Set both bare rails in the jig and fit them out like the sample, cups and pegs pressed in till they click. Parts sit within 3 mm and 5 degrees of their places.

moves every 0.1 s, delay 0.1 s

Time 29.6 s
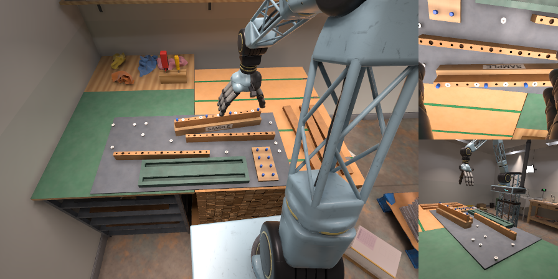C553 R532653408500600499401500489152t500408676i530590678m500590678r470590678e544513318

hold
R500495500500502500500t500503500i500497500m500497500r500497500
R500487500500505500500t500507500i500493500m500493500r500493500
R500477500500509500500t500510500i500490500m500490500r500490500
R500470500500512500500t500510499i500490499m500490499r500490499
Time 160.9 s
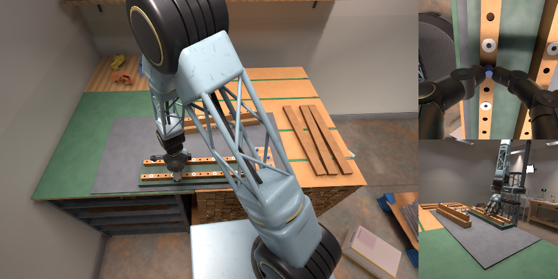C553 R463714360500600500496500600005t500485674i530596675m500513676r470598675e485536328

R500509500r500496502
Rt500519491m500470485r500498501
R500504499t500507497i500501500m500489496r500501500
R500500499t500499500m500499500r500502499
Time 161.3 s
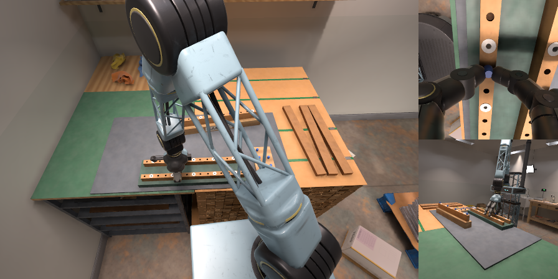C553 R463713360500600500496500600006t500484674i530596675m500514677r470597676e485536328

R500499499m500501500
Rt500499500
Ri500499500
Rt500498500m500501500
R500499500t500498499m500501499
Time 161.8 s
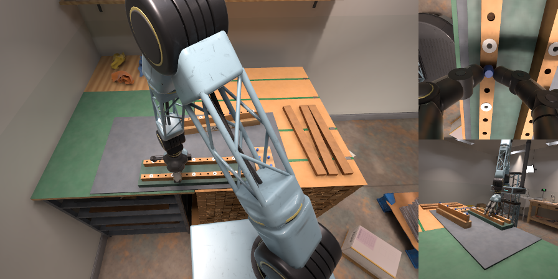C553 R463713360500600500496500600011t500482675i530596676m500517677r470597675e485535327

R500494500t500498499
R502488501t500499500
R508482503
R517481507t500498501i500513493m500502501r500513492
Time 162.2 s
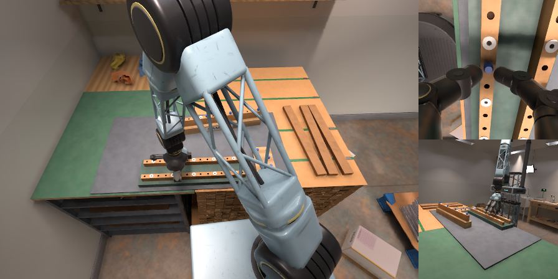C553 R465708361500600500496500600013t500480674i530596675m500517676r470598675e488532325

R531486513t500498501i500520489m500503501r500517490
R543492518t500498501r500516490
R550497521t500498501i500514490m500502501r500514490
R551499522i500511491r500511491
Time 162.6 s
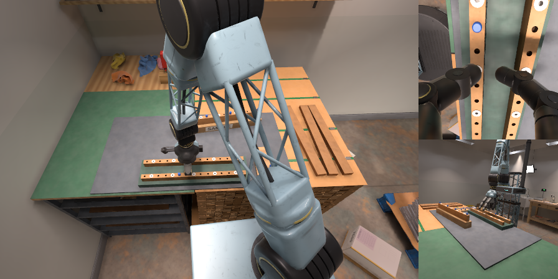C553 R480705367499600500496500600017t500479675i530615664m500519677r470615664e500528329

R550502521i500509493m500501501r500509493
R549503521
R550503521i500502498
R551503521
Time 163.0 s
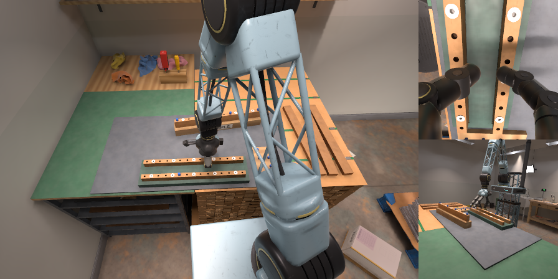C553 R501706376499600500496500600019t500478676i530625657m500521678r470624657e514529337

R550504521i500500499
R550504521i500505496
R550503520i500505496
R550503520
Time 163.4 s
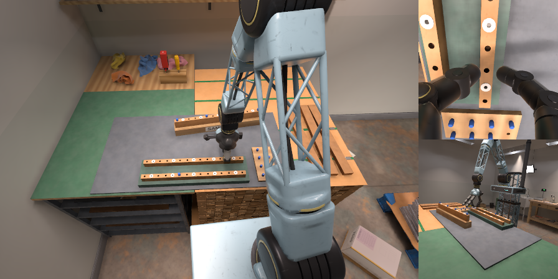C553 R525707385499600499496500600019t500478676i530623658m500521678r470624657e529530343

R550504521
R550505521
R549506521
R549507520
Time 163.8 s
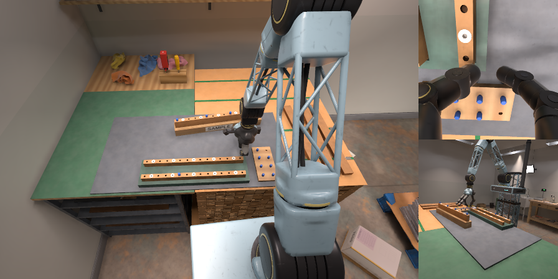C553 R545710394499600499496501600019t500478676i530625657m500521678r470624657e544534349

R548511520
R545513518
R532514513
R519513508501500499500
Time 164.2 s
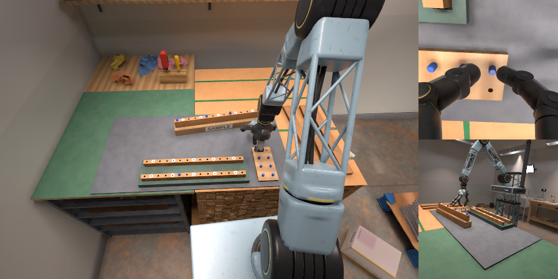C553 R561715400499600499496501600019t500478676i530625657m500521678r470624657e556540354

R507508503
R501503501
hold
hold
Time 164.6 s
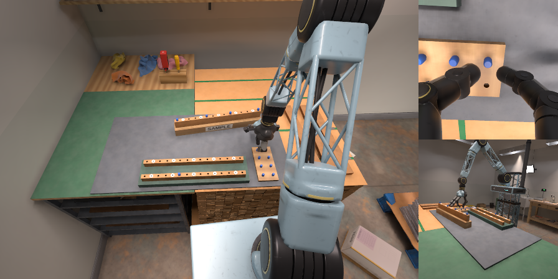C553 R562717401500600500496500600019t500478676i530625657m500521678r470624657e557541356

hold
hold
R500507500
R500514500
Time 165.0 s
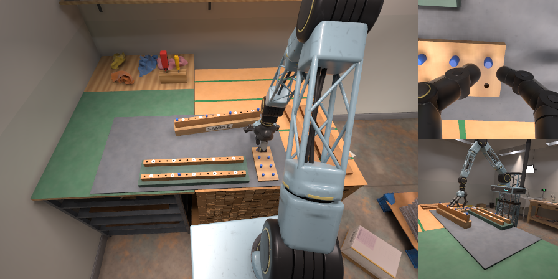C553 R562718401500600500496500600019t500478676i530625657m500521678r470624657e557542356

R500516500
R500512500t500501500m500498500
R500507499t500504500m500495500
R500504500m500495500
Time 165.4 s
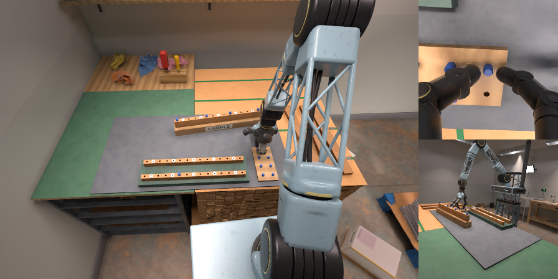C553 R562723401500600500496500600015t500480676i530625657m500518678r470624657e557546360

Rt500504500m500495500
Rt500504500m500495500
Rt500499500m500499499
Rt500502499i500499501m500495498r500499501
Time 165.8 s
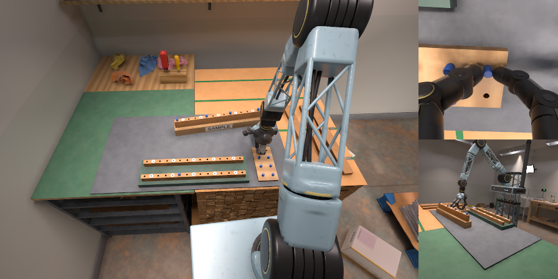C553 R563723401500600500496500600010t500482676i530625657m500515679r470624657e557546360

R500499500t500505498i500495504m500490496r500494505
R500494500t500508497i500492506m500489495r500493506
R498487499i500493506m500490496r500492506
R485481496t500508497i500492506m500490496r500492506
